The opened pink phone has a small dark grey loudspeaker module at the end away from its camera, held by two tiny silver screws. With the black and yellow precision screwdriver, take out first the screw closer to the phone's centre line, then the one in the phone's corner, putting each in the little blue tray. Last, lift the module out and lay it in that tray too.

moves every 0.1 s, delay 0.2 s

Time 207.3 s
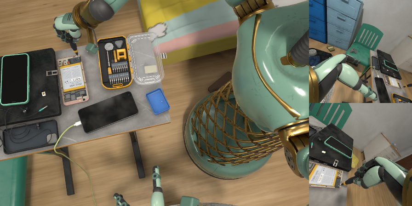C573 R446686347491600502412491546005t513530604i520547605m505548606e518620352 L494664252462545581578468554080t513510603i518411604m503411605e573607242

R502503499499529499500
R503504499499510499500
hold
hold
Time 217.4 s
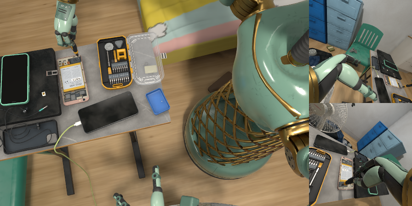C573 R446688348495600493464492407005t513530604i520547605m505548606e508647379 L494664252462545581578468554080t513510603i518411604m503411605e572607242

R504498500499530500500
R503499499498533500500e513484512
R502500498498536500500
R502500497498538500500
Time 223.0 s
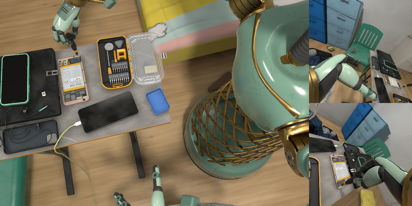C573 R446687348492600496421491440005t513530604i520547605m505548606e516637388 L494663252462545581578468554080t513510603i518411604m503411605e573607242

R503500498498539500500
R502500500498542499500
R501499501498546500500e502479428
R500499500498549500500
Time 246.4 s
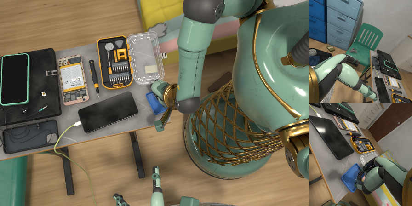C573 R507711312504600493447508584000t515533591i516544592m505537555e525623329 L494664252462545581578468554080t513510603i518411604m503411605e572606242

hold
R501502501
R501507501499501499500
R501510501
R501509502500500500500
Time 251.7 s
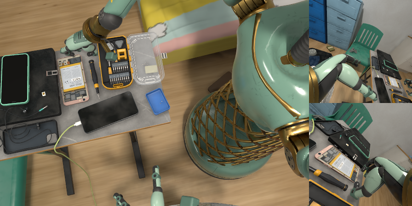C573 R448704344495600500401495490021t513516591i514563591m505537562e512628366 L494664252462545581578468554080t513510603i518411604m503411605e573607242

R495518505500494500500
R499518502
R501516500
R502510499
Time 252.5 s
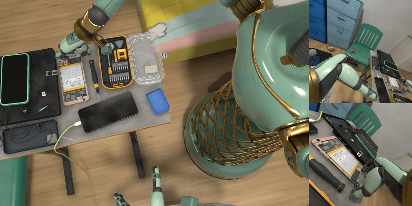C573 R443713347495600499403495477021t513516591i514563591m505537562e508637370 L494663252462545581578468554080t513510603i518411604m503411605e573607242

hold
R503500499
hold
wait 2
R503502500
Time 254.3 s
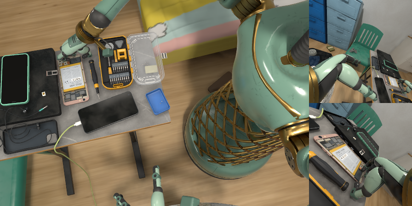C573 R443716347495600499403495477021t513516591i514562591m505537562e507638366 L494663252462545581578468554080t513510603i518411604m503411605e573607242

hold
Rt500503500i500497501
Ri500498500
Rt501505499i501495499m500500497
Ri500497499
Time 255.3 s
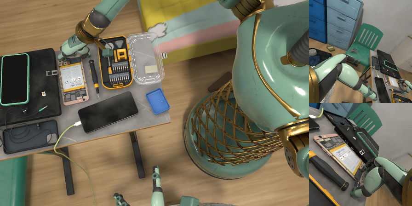C573 R443716347495600499403495477018t514519590i514561591m505537557e507638366 L494664252462545581578468554080t513510603i518411604m503411605e573607242

R504503499
R508508498499499500500e498499475
R505503500499499504500e500497455
R502500501499500507500e501501458
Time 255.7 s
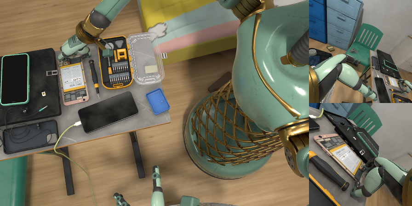C573 R444717346494600498403494476018t514519590i514562590m505537556e507637361 L494663252462545581578468554080t513510603i518411604m503411605e573607242

R500499501498501509500
R500498502498501508500t501504500i501495499m500501499
R501498502499500506500t501505499m500501498
Rt500499501i500502501m500499507
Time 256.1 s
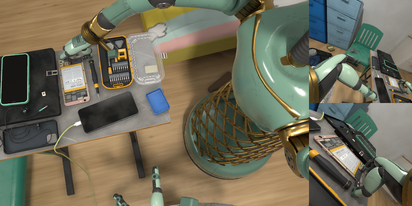C573 R444716346483598495404482477015t514520590i514558591m505537555e508637347 L494664251462545581578468554080t513510603i518411604m503411605e573607242

Rm500498507
Rt499496501m500499506
R501499500t499495500i499504500m500501502
R501498500t500496500m500501501
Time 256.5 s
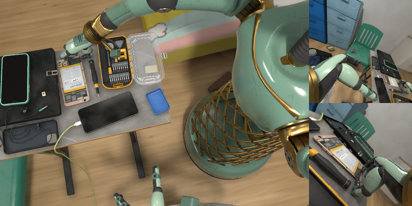C573 R444716346481598495405480477015t514520591i514560592m505536561e508637346 L494664252462545581578468554080t513510603i518411604m503411605e573607242

R501498500501499497500t500498500
R500499499502499493500
R500499499502499491500
R498498500502499493500e498501515
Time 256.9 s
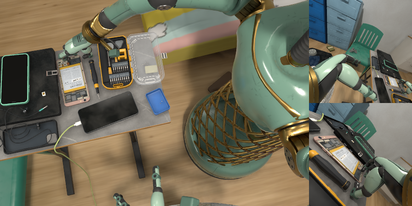C573 R443715346486599496404485476021t513516591i514563591m505537562e508636349 L494664252462545581578468554080t513510603i518411604m503411605e573607242

R498497501502499495500e499506489
R502500500501499496500
hold
hold
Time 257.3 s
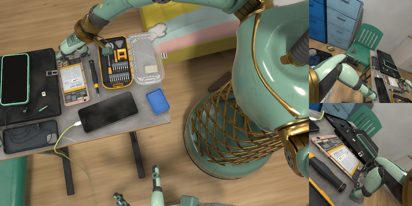C573 R443715346495600499404495474021t513516591i514563591m505537562e508636350 L494664252462545581578468554080t513510603i518411604m503411605e573607242

R502500500
hold
hold
R502502501
R503503501
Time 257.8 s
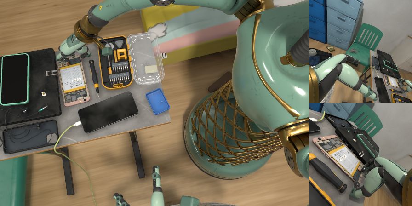C573 R443715346495600499404495474021t513516591i514563591m505537562e508636350 L494663252462545581578468554080t513510603i518411604m503411605e573607242

R503503500
R502503500
R502503500
R502503501
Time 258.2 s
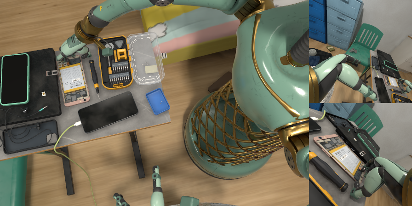C573 R443716346495600499403495474021t513516591i514563591m505537562e507637350 L494663252462545581578468554080t513510603i518411604m503411605e573607242

R502503501
hold
hold
Rt500501500
Rt500504499i500497500m500500499
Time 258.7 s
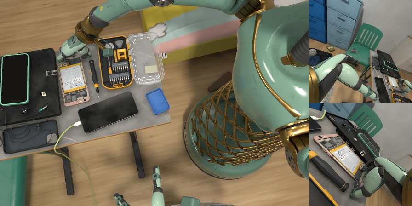C573 R443716346495600498404494474021t513516591i514563591m505537562e507638350 L494663252462545581578468554080t513510603i518411604m503411605e572607242

Rt501505499i501496500m500500497
hold
Rm500500497
Rm500500497
Rt500503499
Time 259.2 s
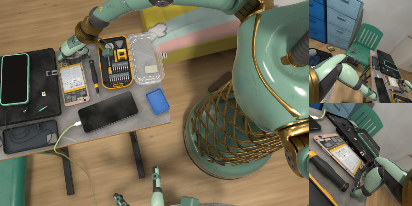C573 R443716346495600499404495474017t514519590i514561591m505537559e507638350 L494664252462545581578468554080t513510603i518411604m503411605e573607242

Rm500500497
hold
hold
R502501500499500502500
R503501500499500503500
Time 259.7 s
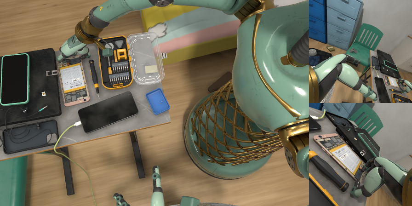C573 R443716346495600499403495474017t514519590i514561591m505537555e507638350 L494663252462545581578468554080t513510603i518411604m503411605e573607242

R503501500499500503500t500504499i500496499
R502500500499500504500i500495499m500501499
Rm500501498
R502500500500500502500
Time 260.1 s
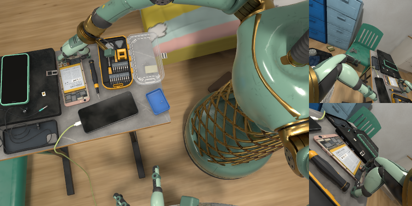C573 R443716346490599497404489475017t514519590i514561591m505537555e507637350 L494664252462545581578468554080t513510603i518411604m503411605e573607242

Ri501495498
Rt500500501i500498500m500498507
hold
Rt501500501m500499507
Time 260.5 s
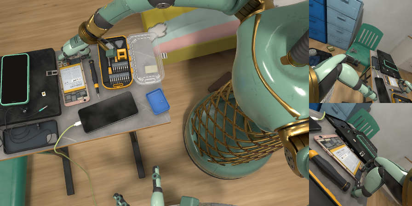C573 R443716346488599497404488475017t513519590i514561592m505537555e508637349 L494664252462545581578468554080t513510603i518411604m503411605e573607242

Rm500501504
Ri500498499
hold
Rt501501500i501497499
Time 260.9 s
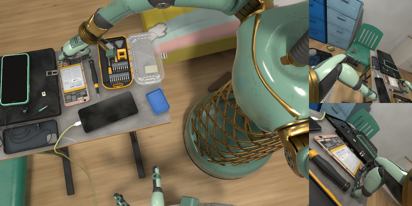C573 R443716346488599497404488475017t514518591i514561592m505537562e508637349 L494664252462545581578468554080t513510603i518411604m503411605e573607242

hold
hold
R502500500500500501500t500502500i500497499
R502500500499500502500
R502500500499500503500t500502499
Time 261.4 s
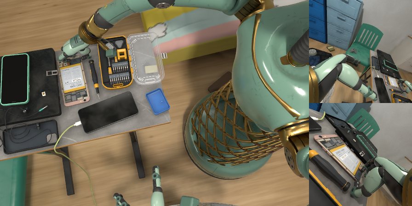C573 R443716346488599497404487475018t514518591i514560592m505537563e508637348 L494663252462545581578468554080t513510603i518411604m503411605e573607242

R501500501499500503500
R501500501499500503500t500503499
R502499501499500503500
R502500501500500502500
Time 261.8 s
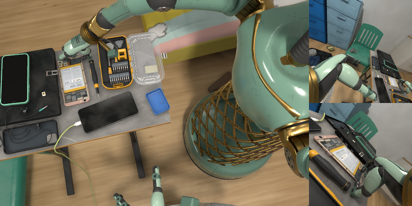C573 R443716346483598495405483475018t514518591i514560592m505537563e508638347 L494664252462545581578468554080t513510603i518411604m503411605e573607242

hold
R501500500i501496498
Rt500504499
hold
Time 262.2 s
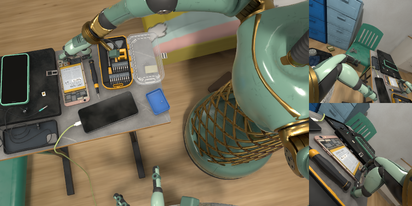C573 R443716346482598495405481475018t514518591i514560592m505537563e508638346 L494663252462545581578468554080t513510603i518411604m503411605e573607242

Ri500496499
hold
R500500501
Rt500505499
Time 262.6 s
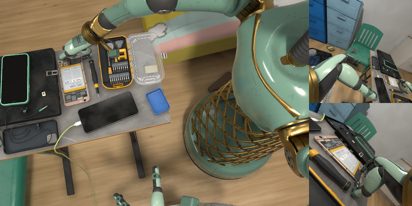C573 R443716346482598495405481475018t514518591i514560592m505537563e508638346 L494664252462545581578468554080t513510603i518411604m503411605e573607242

hold
hold
R502500500499500502500i501495498
R503499500499500504500
R503499501499500504500t500505499
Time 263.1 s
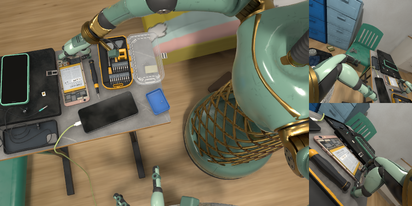C573 R443716346481598495405481475018t514518591i514560592m505537563e508638346 L494664252462545581578468554080t513510603i518411604m503411605e573607242

R503499501499500503500t499503499i500497498
R504499501499500503500
R506498502i500498498
R507498502500500502500t500502499
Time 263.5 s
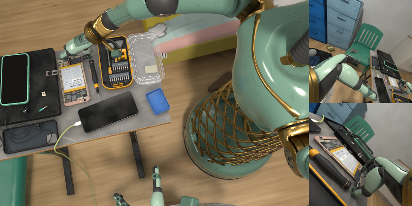C573 R443716346476597493406475475018t514518591i514561591m505537563e508638344 L494664252462545581578468554080t513510603i518411604m503411605e573607242

R507499502500500502500i500498499
R506498502499500502500t500501499
R505497502499500502500
R504497501500500503500t500500499i500499500
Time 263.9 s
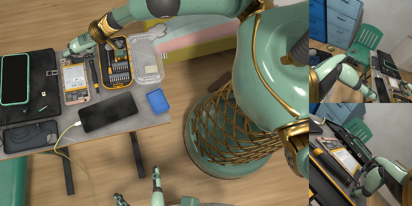C573 R446715347473596493407472475017t513519590i514561591m505537563e509637342 L494663252462545581578468554080t513510603i518411604m503411605e573607242

R504497501t500498501i499501501
R505497501499500501500i499502501
R505497502t500498501
R503498501i500501500
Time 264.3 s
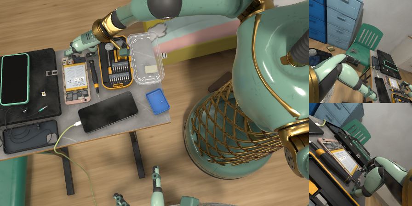C573 R447713347470595492408469476017t513518590i514560591m505537563e510636342 L494664252462545581578468554080t513510603i518411604m503411605e573607242

Ri500501500
R501500500
hold
Rt500499500i500501500
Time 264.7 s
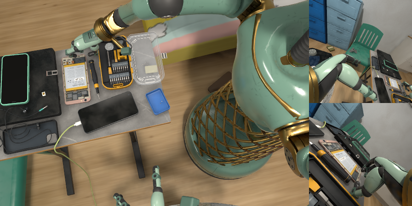C573 R448713347470595492408469476019t513517591i514562591m505537563e510636342 L494664252462545581578468554080t513510603i518411604m503411605e573607242

R500500500501501497500
R500500500502502493500
R499501499502502490500
R498501499502503488500
R498501500503503488500
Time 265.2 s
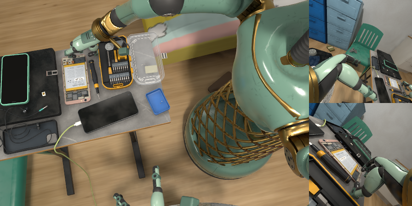C573 R448713347479598495405478477021t513516591i514563591m505537563e510634343 L494664252462545581578468554080t513510603i518411604m503411605e573607242

R498500500503502490500
R498502500502502494500
R500504501501501497500
R502504501
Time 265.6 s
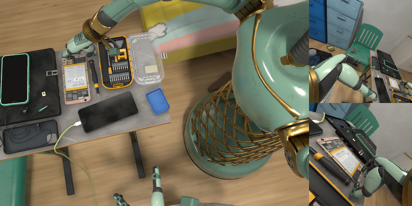C573 R447714347494600499402493481021t513516591i514563591m505537563e509632351 L494663252462545581578468554080t513510603i518411604m503411605e573607242

hold
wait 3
R502501500
R503501499
hold
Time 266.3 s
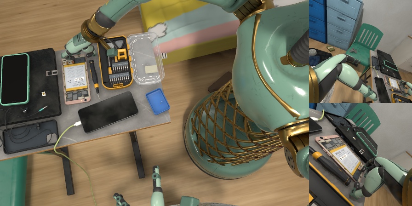C573 R447715347495600499402495481021t513516591i514563591m505537563e509633352 L494663252462545581578468554080t513510603i518411604m503411605e573607242

hold
hold
R501501500
R501502500
R501503501
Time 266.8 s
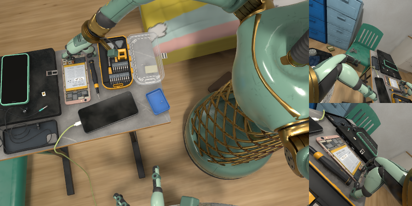C573 R447715347495600499402495481021t513516591i514563591m505537563e509633352 L494664252462545581578468554080t513510603i518411604m503411605e573607242

R502503501
R502503500
R502503500
R502502500
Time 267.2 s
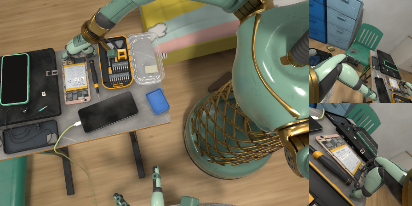C573 R447716347495600499402495480021t513516591i514563591m505537563e509634351 L494664252462545581578468554080t513510603i518411604m503411605e573607242

hold
hold
Rt501503500i500497501
Ri500498500m500500499
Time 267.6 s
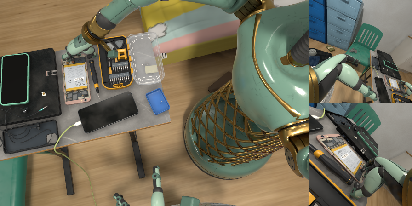C573 R447716347495600499402495480021t513516591i514563591m505537563e509634351 L494663252462545581578468554080t513510603i518411604m503411605e573607242

Rt500504499i500497499m500500497
Rt500503499
Rt500503499i500497499m500500497
Rm500500497
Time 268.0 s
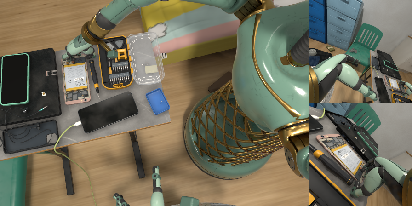C573 R447717347495600499402495481017t514519590i514561591m505537560e509634351 L494664252462545581578468554080t513510603i518411604m503411605e573607242

hold
Rm500500497
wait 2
R501501500
R499501500500499500500
R498501500500498500500e497505509
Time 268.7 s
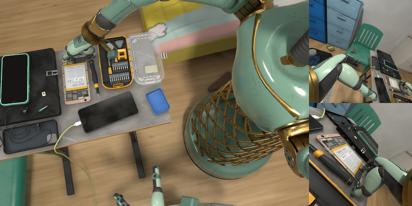C573 R447717347495600499402495481017t514519590i514561591m506537556e508634351 L494663252462545581578468554080t513510603i518411604m503411605e573607242

R496501500500498500500e497506510
R495501499499498500500e496507511
R495501499500497500500t501504499i501496500m500500499e496508508
R496501500e497507501
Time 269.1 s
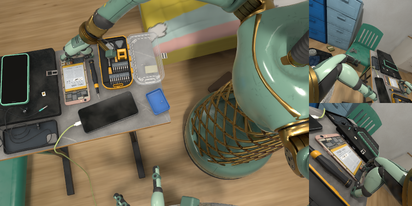C573 R445717346495600499403495478017t513519590i514561591m506537556e508636356 L494663252462545581578468554080t513510603i518411604m503411605e573607242

R498501500500499500500e498506495
Rt501505499m500501498e499504494
hold
hold
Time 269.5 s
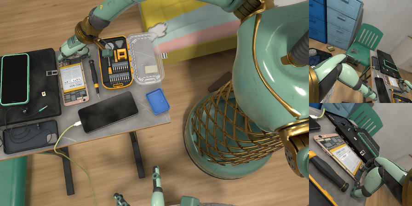C573 R443716346495600499403495475018t514518590i514560591m506537554e507637355 L494664252462545581578468554080t513510603i518411604m503411605e572607242

R501501500499499502500e499502503
R502501500499499504500e499501505
R503501500499500503500
R503501500499500503500t500501500i499499500m500499507
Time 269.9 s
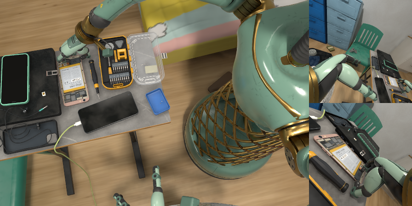C573 R443716346492600498404492475018t514518590i514560592m506538553e507637357 L494663252462545581578468554080t513510603i518411604m503411605e572607242

R502500500499500503500
Rm500500506
R502500501500500501500m500500504
hold
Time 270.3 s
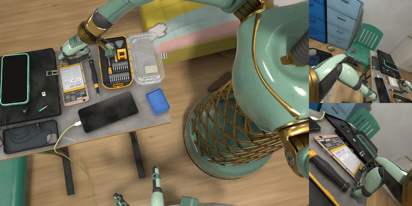C573 R443716346489599497404488475018t514518590i514560592m506537560e507637353 L494664252462545581578468554080t513510603i518411604m503411605e573607242

Ri500498499
Rt500502500
R502500500500500501500
hold
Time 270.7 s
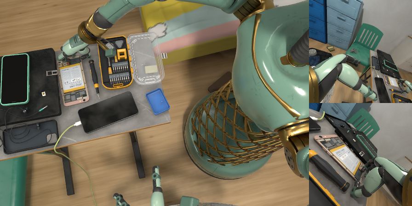C573 R443716346488599497404488475017t514518591i514560592m506537562e507636353 L494664252462545581578468554080t513510603i518411604m503411605e573607242

R502500500499500502500i500498499
R502500500499500503500
Ri500500501
R501500500499500502500i500501501
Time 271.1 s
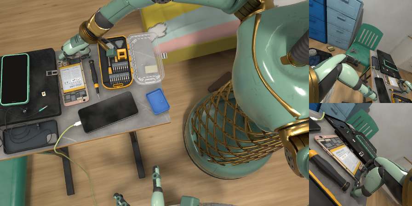C573 R443716346485599496404485475016t514519591i514559591m506537562e508637350 L494663252462545581578468554080t513510603i518411604m503411605e573607242

R501499501499500503500
R501499501499500503500
R501500500500500502500
hold
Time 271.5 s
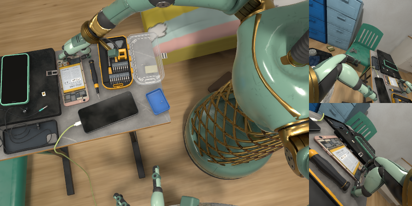C573 R443716346482598495405481475016t514519591i514559592m506537562e508637349 L494663252462545581578468554080t513510603i518411604m503411605e573607242

hold
R501499501t500500499i500501500
R501499500t499497500i499503500
R502499499500500496500t499496500
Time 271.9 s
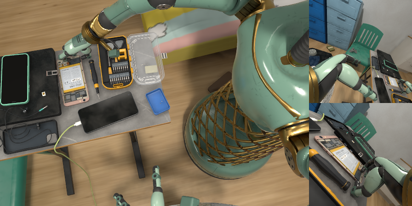C573 R443716346481598495405481475016t514519591i514560592m506537562e508637348 L494664252462545581578468554080t513510603i518411604m503411605e573607242

R501498499501500492500
R501498499501499491500t500499500e498500515
R501498501502500493500
R501500502
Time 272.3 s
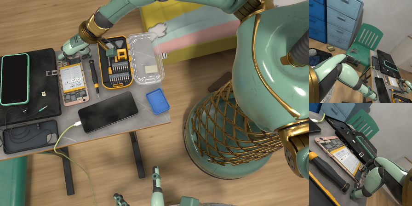C573 R443715345491599496404490474021t513516591i514562592m506537562e508636353 L494663252462545581578468554080t513510603i518411604m503411605e573607242

R501500501501500499500
hold
hold
hold
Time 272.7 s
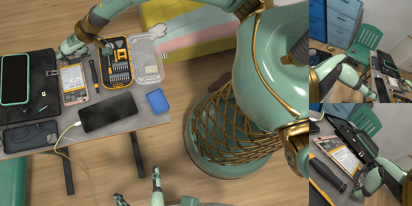C573 R443715346494600498403494475021t513516590i513562592m506537562e507636353 L494664252462545581578468554080t513510603i518411604m503411605e573606242

R503501500
R504501500
R503502500
R503503500
R503504500
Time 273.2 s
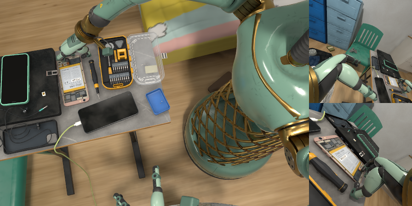C573 R443715346494600498404494474021t513516590i513562592m506537562e507636354 L494663252462545581578468554080t513510603i518411604m503411605e573606242

R502504500
hold
Ri500501500
hold
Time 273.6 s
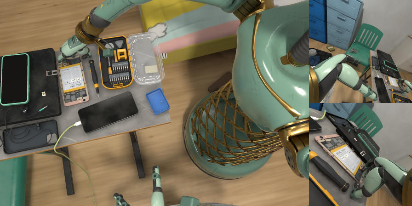C573 R443716346494600498404494474021t513516590i514562592m506537562e507637354 L494663252462545581578468554080t513510603i518411604m503411605e573606242

hold
Rt500501500i500499500
Rt501504499i501496499m500500499
Rt501505499i501495499m500500497
Ri500497499
Ri500497500m500500497
